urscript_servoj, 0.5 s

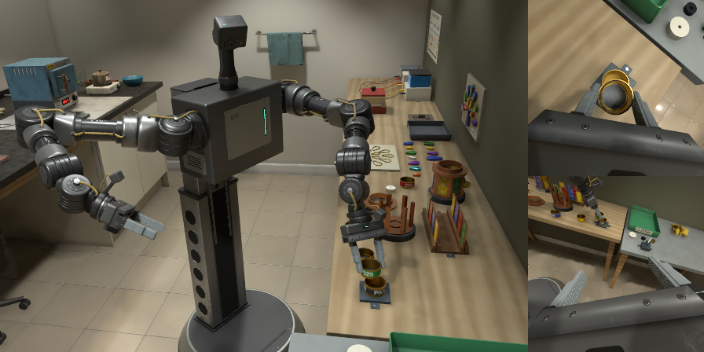R joints 69 129 -83 124 -15 36 -131, 312 -523 1105, 73 51 -46, 68 -62 39, 110. L joints 92 -8 -107 61 -51 -10 -51, 669 -108 924, 45 -28 -85, -52 -85 0, 55. Torso joints 734. Base. Camera 1164 -1028 1673, -63 66 -42, 74 67 -5
servoj([1.2080, 2.2459, -1.4521, 2.1703, -0.2650, 0.6271, -2.2818]) # right
rq_move(0) # right
servoj([1.6008, -0.1479, -1.8682, 1.0642, -0.8848, -0.1831, -0.8915]) # left
rq_move(128) # left
set_torso([0.734])
set_base([0.000, 0.000, 0.0000])

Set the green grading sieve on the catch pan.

servoj([1.2084, 2.2454, -1.4528, 2.1694, -0.2647, 0.6278, -2.2822]) # right
servoj([1.5969, -0.1594, -1.8729, 1.0320, -0.8789, -0.1696, -0.9055]) # left
rq_move(148) # left
set_base([0.000, 0.000, -0.0001])
